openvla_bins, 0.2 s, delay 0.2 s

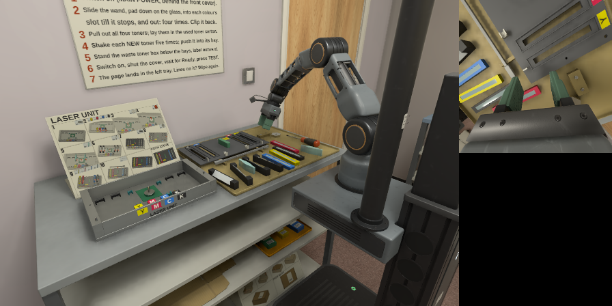R 168 -135 1261, -35 89 28, -25 -38 89, 49. Base. Camera 495, -4 -91 -40

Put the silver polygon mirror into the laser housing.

150 118 155 127 133 129 133 128 128 128
